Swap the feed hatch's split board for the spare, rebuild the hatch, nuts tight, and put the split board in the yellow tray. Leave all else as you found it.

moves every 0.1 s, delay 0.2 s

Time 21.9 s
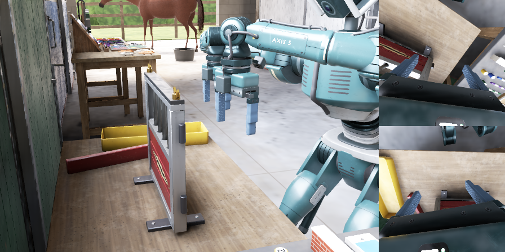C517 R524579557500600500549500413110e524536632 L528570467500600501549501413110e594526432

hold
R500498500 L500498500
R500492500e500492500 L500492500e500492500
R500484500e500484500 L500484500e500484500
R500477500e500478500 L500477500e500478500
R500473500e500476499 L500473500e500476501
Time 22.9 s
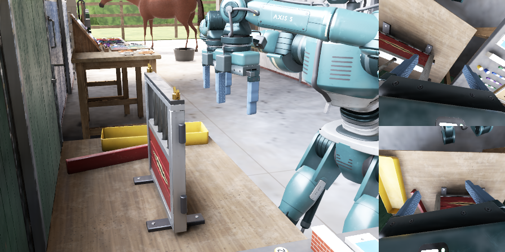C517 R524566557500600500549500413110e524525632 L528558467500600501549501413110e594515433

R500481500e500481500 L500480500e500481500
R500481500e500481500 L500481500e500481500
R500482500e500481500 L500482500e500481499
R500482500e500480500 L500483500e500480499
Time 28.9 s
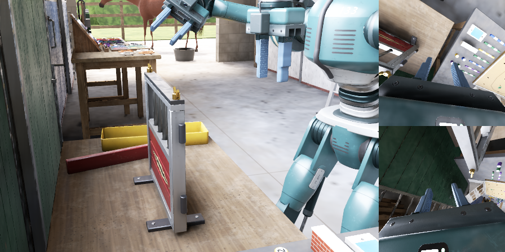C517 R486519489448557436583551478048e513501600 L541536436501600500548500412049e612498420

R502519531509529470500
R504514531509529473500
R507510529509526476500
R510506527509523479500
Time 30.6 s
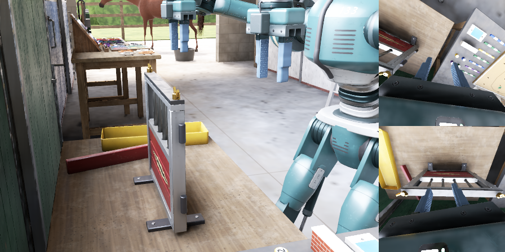C517 R496530518500600500548500412048e513497588 L541536435501600500548500412049e612498420

B521490467
B531484450
B537480440
B537480439
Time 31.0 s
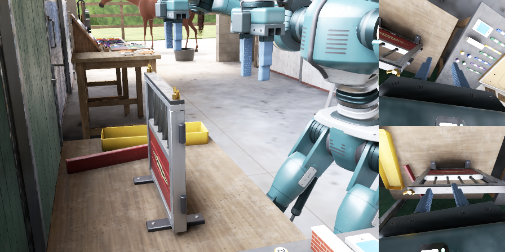C517 R489530525499600500543500410048e511497593 L529536440500600500543500410049e603498420

B531484448
B521489465
B509495485
hold
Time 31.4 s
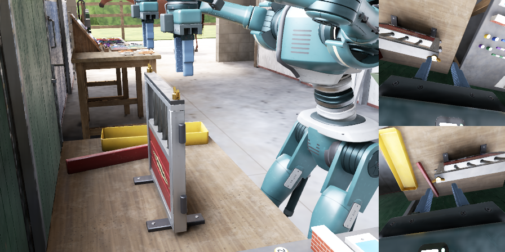C517 R470530549500600500528500404048e504497612 L496536459501600500528500404049e566498427

hold
hold
hold
hold
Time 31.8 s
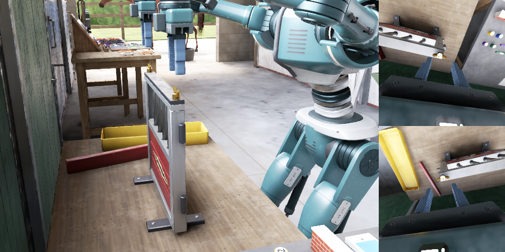C517 R470530550500600500527500404048e503497615 L495536460500600500527500404049e560498428

hold
hold
R493512504 L485511510500501500500
R486525508 L473522518
R483532510500501499500 L475532517500501500500
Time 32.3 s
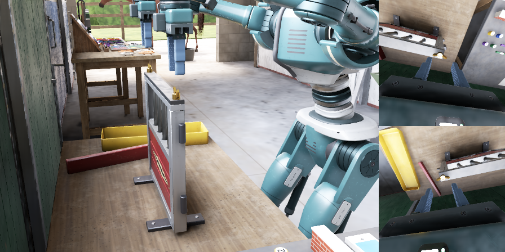C517 R470530551500600500527500404048e503497615 L494536460500600500526500404049e560498428

R485530509 L487533509
R493528504 L497522502
R499525500 L501508499
R508516495 L508500494
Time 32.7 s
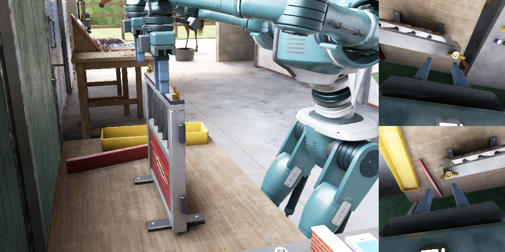C517 R463543554501600500526500403048e502503617 L486549466501600500525500403049e553503433

R516505491 L516499491
R523500494e502497506 L523499494
R526499502 L526500502
R523499512 L523500512e511497492
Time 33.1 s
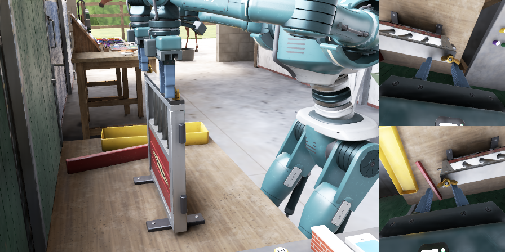C517 R467548552500600500526500403047e502506618 L490549463500600500525500403049e556504430

R517499518 L517499519
R504499521 L504499521
R493500520 L493500521
R483500516 L483500516
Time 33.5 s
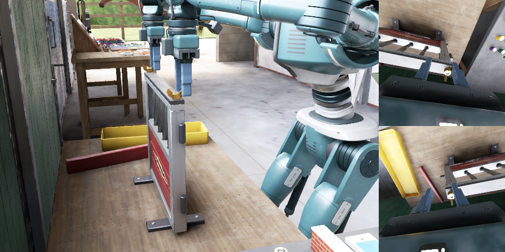C517 R475548557500600500526500403048e504506625 L498549468500600500525500403049e560504427

R476501509 L476500509
R474501498 L473500497
R476501488 L476500488
R484500481 L484500481
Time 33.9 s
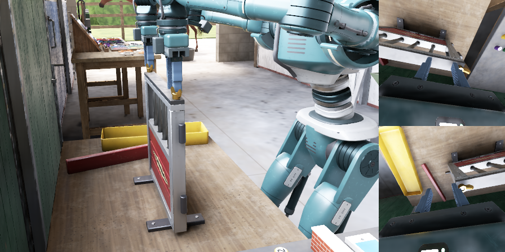C517 R468548562501600500526499403048e505507627 L491549473501600500525500403049e554503432

R495500478 L495500478
R508500480e497495488 L508500480
R517500484 L517500484
R524499493 L524501492e519498484
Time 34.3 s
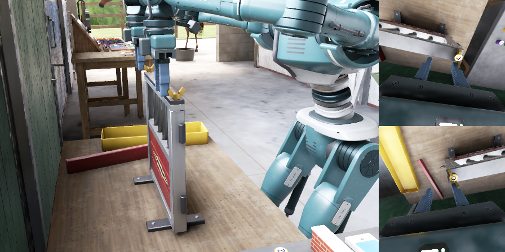C517 R464548555501600500526500403047e502507619 L486549466500600500525500403049e552504433

R526499502 L526500501e518498486
R523499512 L523500512e511497492
R516499518 L516499520e502497499
R504500521 L504500522
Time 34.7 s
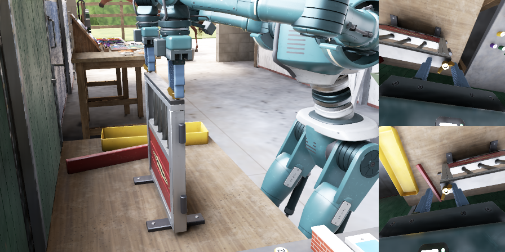C517 R473548553500600500526500403048e503506620 L495549464500600500525500403049e559504427

R493500521 L492500521
R483500516 L482500515
R476500508 L476499508
R474501497 L474500497
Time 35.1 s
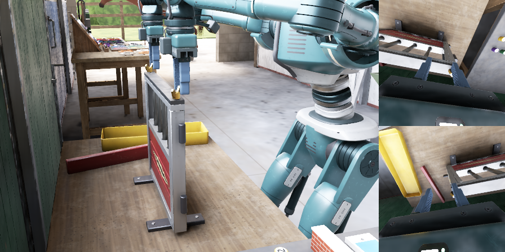C517 R473548561500600500526499403048e505506628 L496549472500600500525500403049e558503429

R476501488 L476500488
R485501481 L485501481
R496500478 L496500478
R508499480 L509500479
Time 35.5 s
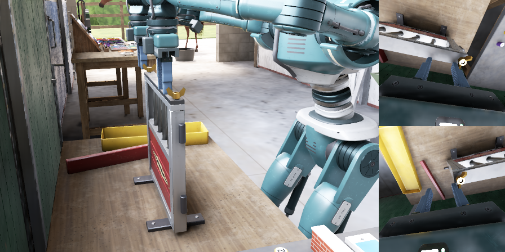C517 R464548559501600500526499403047e503507623 L486549470501600500525500403049e552503434

R517500484 L518500484
R524500493e502497506 L524500493
R527500503e505496515 L526500503
R523499512 L523499513
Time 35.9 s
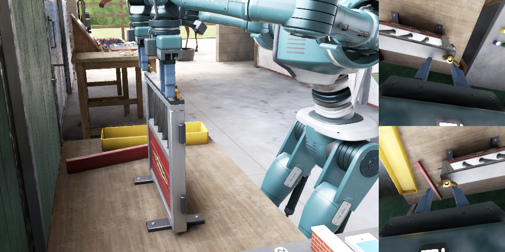C517 R468548552500600500526500403047e502506618 L490549463500600500525500403049e556504430

R515499519 L516499520
R502499522 L503499522e494495506
R492500521 L491500520
R482500515 L481500515
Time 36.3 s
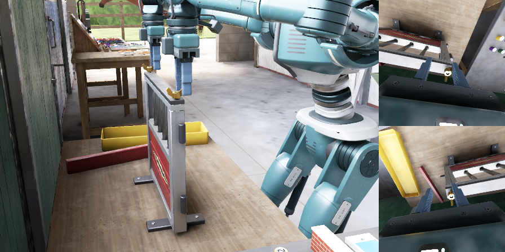C517 R475548557500600500526500403048e504506625 L498549469500600500525500403050e560504427

R476501507 L475500507
R474501496 L474500496
R477501487 L477500487
R486500480 L486501480
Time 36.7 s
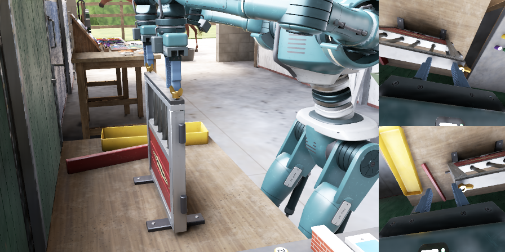C517 R468548562501600500526499403048e505506627 L491549473501600500526500403049e554503432

R497500478 L497501478
R509499481 L509500480
R518500485 L518500485
R525500493 L525500494e519497484
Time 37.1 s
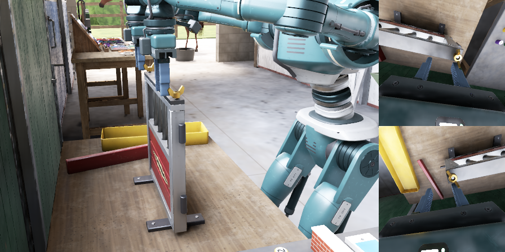C517 R464548555501600500526500403047e502506619 L486549466500600500525500403049e552504433

R526499503 L527500503
R523499513e507497520 L523499514
R515499520 L514499520
R502500522 L501500522
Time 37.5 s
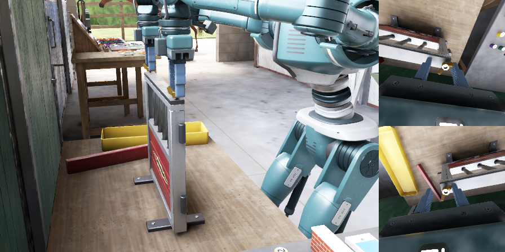C517 R473548553500600500526500403048e503506620 L496549464500600500525500403049e560503427

R491500520 L490500520
R481500514 L481500515
R475501507 L475500507
R474501496 L475500495
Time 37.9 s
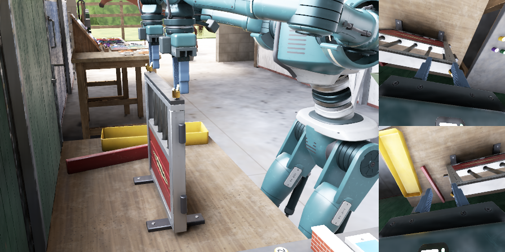C517 R473547561500600500526499403048e505506628 L495549472500600500526500403049e557503429

R477501487 L478500486
R486500480 L487500480
R498500478 L498500478
R510499481 L510500480
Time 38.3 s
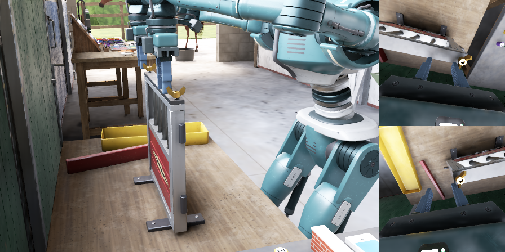C517 R464548559501600500526500403047e503506623 L486549470501600500525500403049e552503434

R519499485 L518500485e518498484
R525500494 L525500494e519497484
R526500504 L527500504
R521499514 L521500515
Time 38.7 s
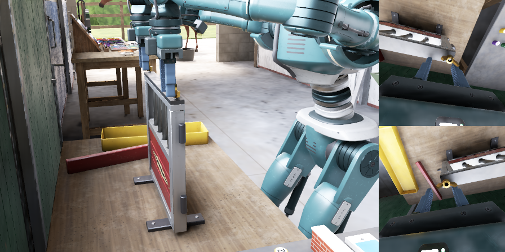C517 R468547552500600500526500403047e502506618 L490549463500600500525500403049e556504430

R511500516 L511500517
R496502498e499497496 L496501498
R486503478 L486503477
R487502477 L488504476
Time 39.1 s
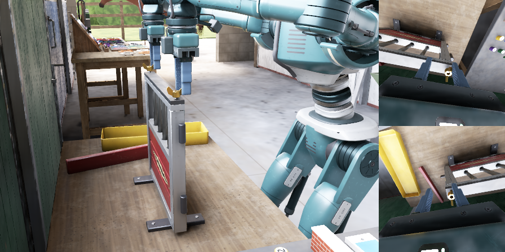C517 R475547557500600500526500403048e504507625 L498549468500600500525500403049e560503427

L495502490
hold
hold
hold
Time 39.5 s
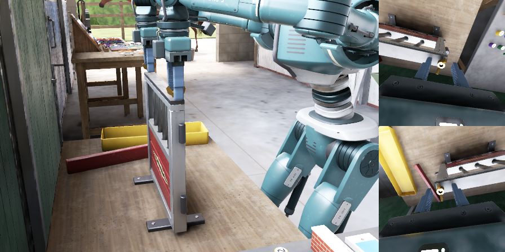C517 R471548550501600500526500403048e502506617 L494549461500600500525500403049e560504427

R500500499500500500460 L500501499500500500460
R500500500500500500460 L500500500500500500460
R500500500500500500460 L500500500500500500460
R500500500500500500463
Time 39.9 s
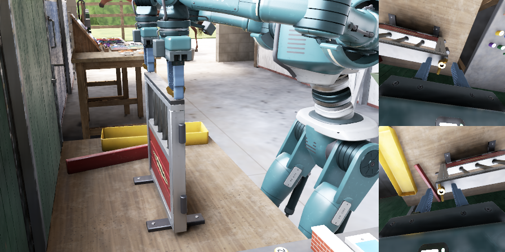C517 R471548550501600500526500403041e502506618 L494549461500600500525500403049e560504427

L500500500500500500460
L500500500500500500464
hold
L500500500
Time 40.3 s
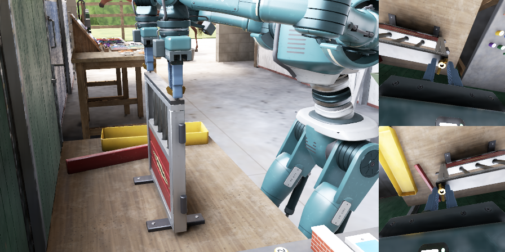C517 R471548550500600500526500403017e502506618 L494549461500600500525500403023e560504427

R500499499 L500499500
R500494499 L500494500
R500488499 L500488500
R500485500 L500482501
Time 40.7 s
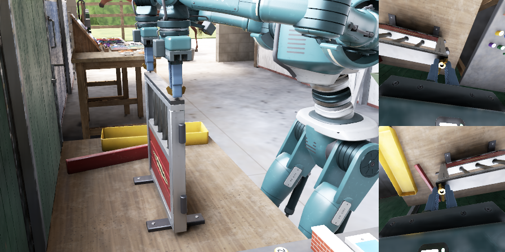C517 R471548550501600500526500403017e502506618 L494549461500600500525500403016e560504427

R501485500 L500478501
R502491501 L500480501
R502496501 L500485500
hold
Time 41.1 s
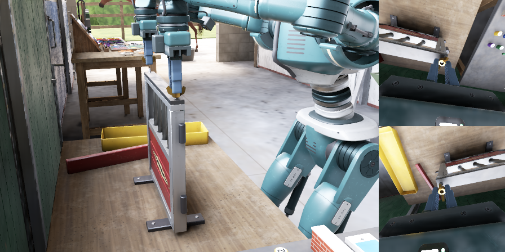C517 R471543549501600500526500403017e502504617 L493546461501600501525501403009e560503427

L500503499
hold
hold
hold
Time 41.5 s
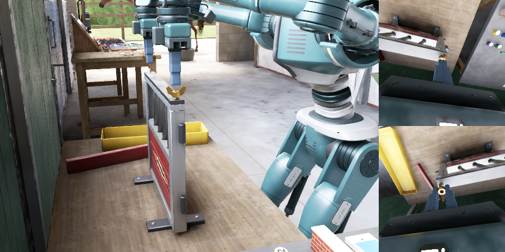C517 R471542550501600500526500403017e502503617 L493543461500600500525500403000e560502427

L500500500500500500540
hold
hold
hold
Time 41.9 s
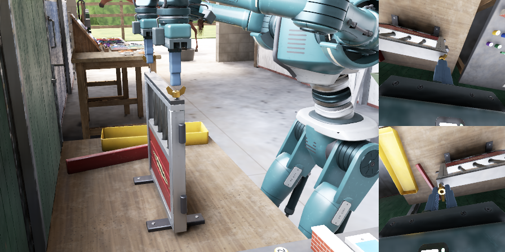C517 R471542550501600500526500403017e502503617 L494543461500600500525500403003e560502428

hold
hold
hold
hold
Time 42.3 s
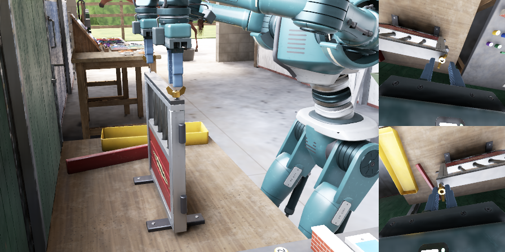C517 R471542550500600500526500403017e502503617 L494543461500600500525500403039e560502428

L500503500500503500500
L500508500500510500500
L500513500500516500500
L500515500500518500500
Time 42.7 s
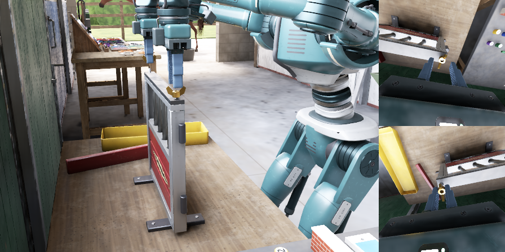C517 R471542550500600500526500403017e502503617 L494544461500600500522500402040e560502427

L500512500500515500500
L500506500500508500500
hold
hold
